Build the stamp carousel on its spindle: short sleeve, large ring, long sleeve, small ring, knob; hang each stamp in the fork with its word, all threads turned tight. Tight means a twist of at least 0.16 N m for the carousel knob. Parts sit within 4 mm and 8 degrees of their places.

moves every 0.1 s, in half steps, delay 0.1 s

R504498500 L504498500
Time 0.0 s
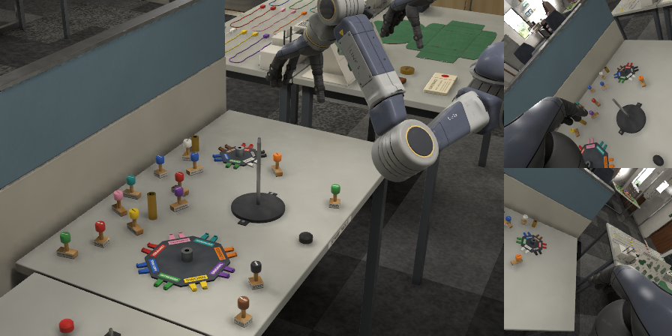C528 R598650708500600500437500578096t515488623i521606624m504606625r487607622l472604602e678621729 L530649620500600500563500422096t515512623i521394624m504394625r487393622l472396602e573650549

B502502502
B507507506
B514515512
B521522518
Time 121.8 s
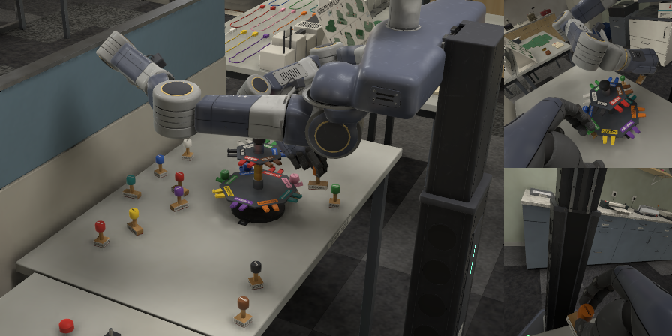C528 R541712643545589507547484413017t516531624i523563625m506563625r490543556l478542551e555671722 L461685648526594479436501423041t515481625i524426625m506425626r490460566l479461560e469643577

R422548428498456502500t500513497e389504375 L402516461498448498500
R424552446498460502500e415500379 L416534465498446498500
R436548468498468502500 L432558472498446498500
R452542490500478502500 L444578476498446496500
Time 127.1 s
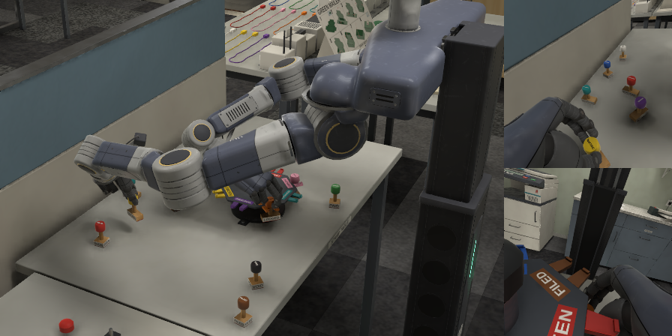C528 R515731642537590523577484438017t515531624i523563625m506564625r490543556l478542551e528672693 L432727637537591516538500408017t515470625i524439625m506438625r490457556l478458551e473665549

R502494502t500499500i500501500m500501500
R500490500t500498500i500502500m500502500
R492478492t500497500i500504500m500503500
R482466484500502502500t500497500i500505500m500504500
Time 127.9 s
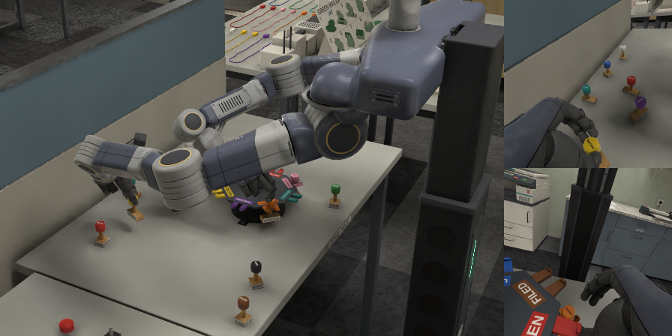C528 R507722636538590519571485432038t514521624i523573626m506574625r490541560l478541554e524668687 L432727637537591515538500408017t515470625i524439625m506438625r490457556l478458551e473665549

R440504472502544504500r500498504l500500503e492496478
R436506476502550504500l500500503e492498482
R434504490502552502500
R436502506504552502500r500500502
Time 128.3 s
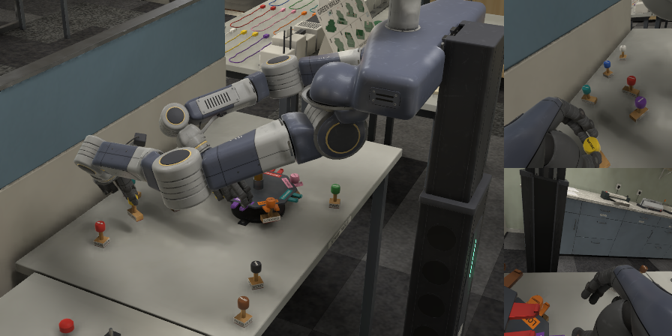C528 R493723630542591507544487411040t514519624i523574625m507575625r490539564l478539558e523667684 L432727637537591515538500408017t515470625i524439625m506438625r490457556l478458551e473665549

R438504524504552502500l500500501
R440504540504550502500r500501501
R442504552504550502500r500501501
R444504558504552502500
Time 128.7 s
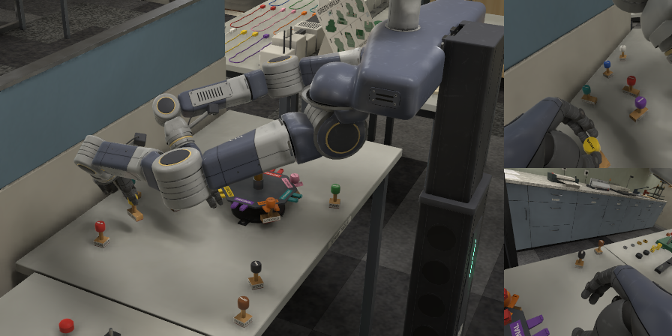C528 R480724634542591495511490401040t514519624i523574625m507575625r490540566l478539559e524668686 L432727637537591515538500408017t515470625i524439625m506438625r490457556l478458551e473665549

R448504562502552500500e514496534
R452502564502550500500
R454502568504550500500
R458502570504552500500
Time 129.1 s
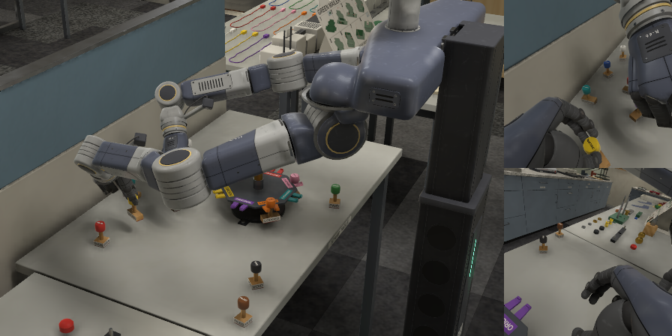C528 R467725647537591482472492404040t514519624i523574625m507575625r490540566l478539560e527667694 L432727637537591515538500407017t515470625i524439625m506438625r490457556l478458551e473665549

R466502572504552500500
R472502574504550498500
R480502574502550498500e534500546
R486502576502550498500e542496550 L506498502
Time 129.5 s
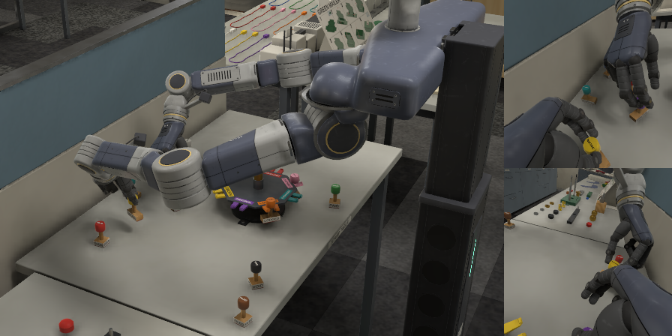C528 R458726663529591471437496422040t514519624i523574625m507575625r490540566l478539560e533668703 L432727637537591515538500408017t515470625i524439625m506438625r490457556l478458551e473665549

R493502582502552498500 L524498510500506500500
R497502582502552498500 L550496520502514502500
R502502578502548498500 L580494534504522504500
R502502570502542498500 L600494543504526504500e500502502
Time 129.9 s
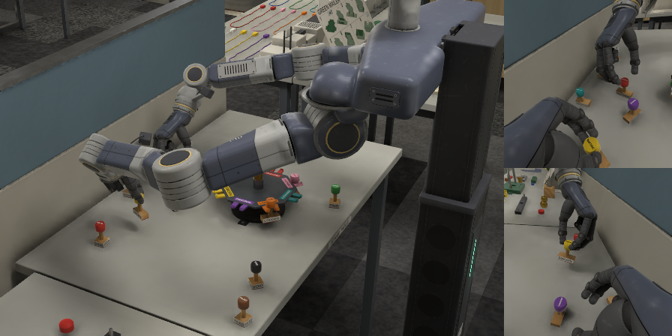C528 R455727682516591462410498457040t514519624i523574625m507575625r490540566l478539560e547669718 L439726641538592514531501405017t515470625i524439625m506438625r490457556l478458551e473666548

R502502554502534498500 L610494547504530504500e496498512
R500500536500522498500 L610496547504530504500e496504518
R500500516500510500500 L600500543504526502500e496506522
R502498504 L586506535502520502500
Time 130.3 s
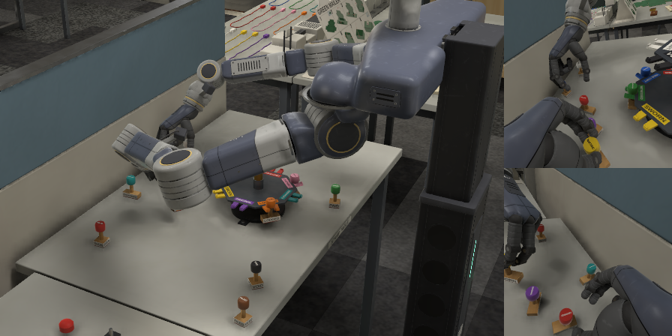C528 R455727692510591460403500477040t514519624i523574625m507575625r490540566l478539560e551668721 L460726649537592509512504401017t515470625i524439625m506438625r490457556l478458551e473666549

L566512524502510502500
L546516514502504500500
L526512506
hold
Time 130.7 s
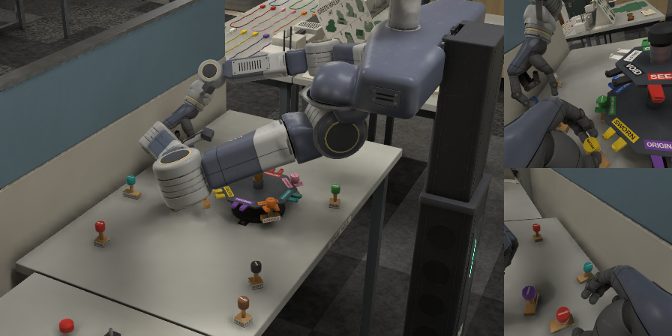C528 R455727693509591460402500478040t514519624i523574625m507575625r490540566l478539560e552668721 L475728655537593506502506400017t515470625i524439625m506438625r490457556l478458551e473667552

Lt501486496i498505499m500510496
hold
hold
hold
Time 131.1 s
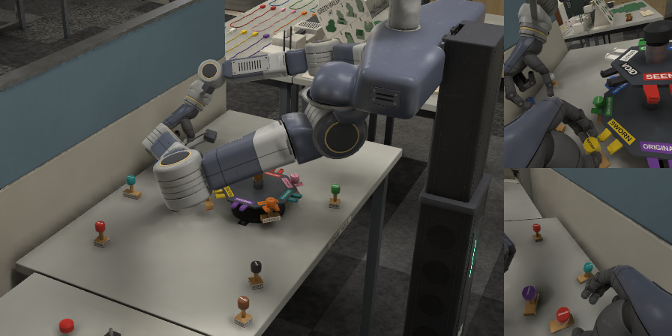C528 R454727693509591460402500478040t514519624i523574625m507575625r490540566l478539560e552668721 L476729656537593506502506400017t516470625i524439625m507438625r490457556l478458551e473668552

R502498498 L500498498
hold
L500498498
hold
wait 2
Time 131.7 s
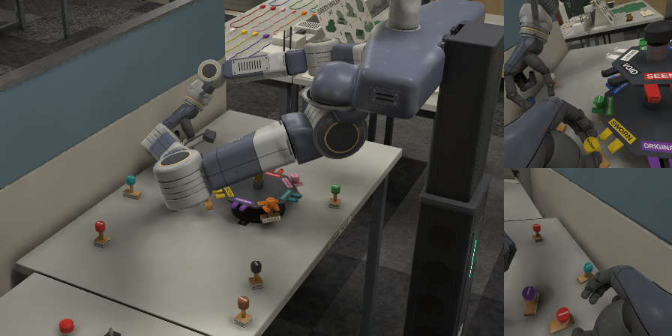C528 R454727693509591460402500478040t514519624i523574625m507575625r490540566l478539560e551668721 L475729655537593506502506400017t516470625i523439626m507438625r490457556l478458551e473668552

R506520482t501505500i500495500m500495500 L512500502500498500500
R510540466500502500500 L524500504500494500500
R510542460t500505500i500495500m500495500e498518492 L530498506
R508534468t500504500i500495500m500495500 L530498506
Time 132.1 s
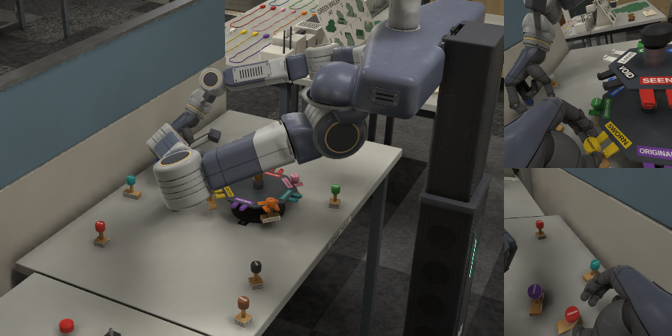C528 R455733688509591460402500479032t515523624i523570625m507570625r490540566l478539560e552671721 L478729656537593507505506400017t516470625i523439626m507438625r490457556l478458551e473668552

R506520482t500504500i500496500m500495500 L526502506
R504508494t500504500i500495500m500495500 L522504506e498498508
Rt500505500i500495500m500495500 L518506504e498498508
Rt500505500i500495500m500495500 L510506502e500504506
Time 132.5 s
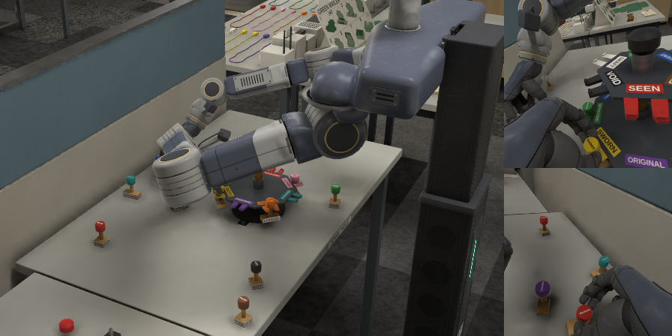C528 R456737685509591460402500479021t515528625i523564625m507564626r490540566l478539560e552672720 L483730658537593507505506400017t516470625i523439626m507438625r490457556l478458551e473667553

Rt500500499i500497500m500499500 L506504500e500504504
Rt500505498i500498499m500497498r500500499
Rt501511497i499497499m499495498r500500497l501500498
Rt501515496i499495498m499494497
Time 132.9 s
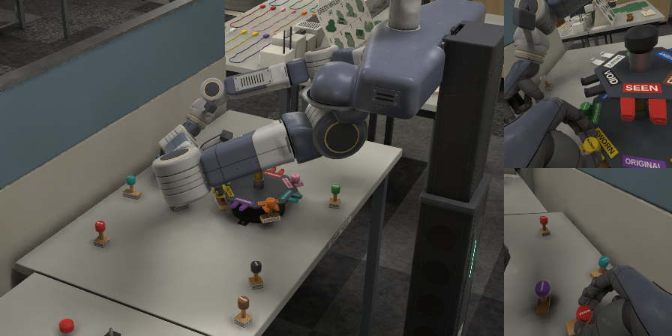C528 R456737685509591460402500479019t515528624i524562625m507563625r490540566l478539559e552673720 L484730658537593507505506400017t516470625i523439626m507438625r490457556l478458551e472666553

Rr500500497l501501497
R502494500i499494498m500493497r500500497
R502476500r500500497l500500498 Lt499486496i500505498m499510495
R502458498r500500497l500500498
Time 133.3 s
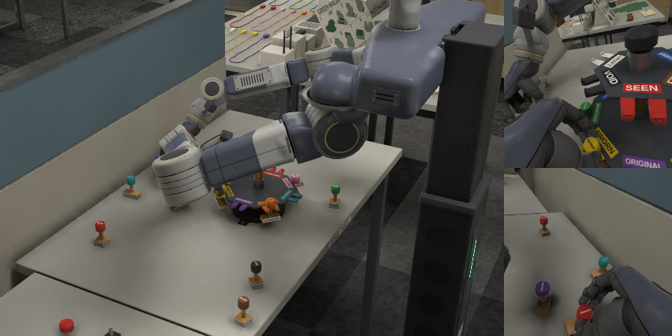C528 R456736685509591460402500479017t515530624i523562625m506562625r490540562l479540556e552672720 L484730658537593507505506400017t516470625i523439626m507438625r490457556l478458551e472666553

R502454498
R502458500r500501497l500501498
R502474498
Rt500512497l500501498
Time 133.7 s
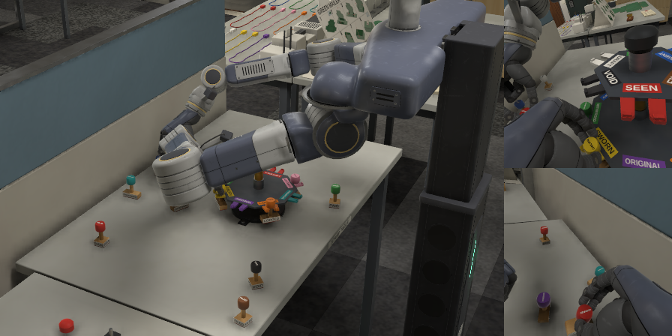C528 R456727685508591460402500479017t515530624i523562625m506562625r490541558l479541554e553668722 L484730658537593507505506400017t515470625i524439625m506438625r490457556l478458551e472666553

Rr499501498l500501498
hold
R506498502 Lt500490498i499503500m499508497
R522498516500498500500r500502499l500500499e512494510 L502496500t500497499i500501500m500503499
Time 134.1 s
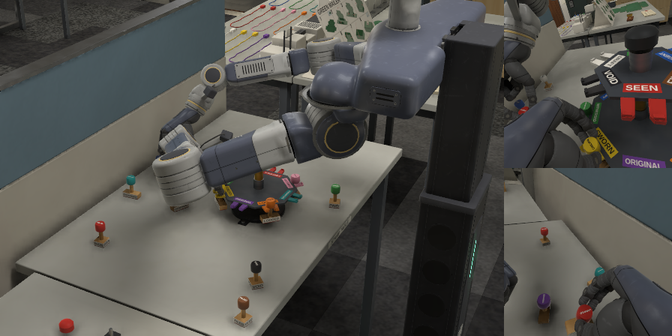C528 R456727685509591460402500479017t515530624i523562625m506562625r490542556l478542551e553668722 L484730658537593507505506400017t515470625i524439625m506438625r490457556l478458551e472666553

R540498536502496500500 L502494500t500501500i500499500m500499500
R564496556502496502500 L502494500t500502500i500498500m500498500
R584496571500494502500 L500492500t500502500i500496500m500497500
R598496573500494500500e586506531 L482484498t500504500i500496500m500496500
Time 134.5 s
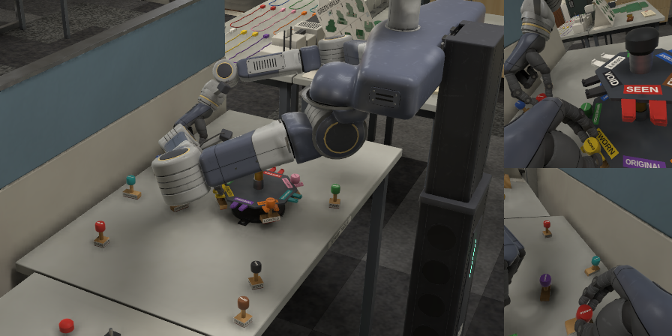C528 R467726694509592461403500476017t515530624i523562625m506562625r490543555l478542551e561667727 L484730658537593507505506400021t515473625i524437626m506436625r490457556l478458551e472666553

R606496565500492500500e590500527 L460478494t500509500i500489500m500490500r500502504l501502503
R612496549500492500500e596500521 L438478484500498502500m500491500r500501504l500501503
R618498533500492500500e606506511 L426482472500494504500t500504500r500502507l500501504
R622498513500492500500e608504503 L414490457498490506500
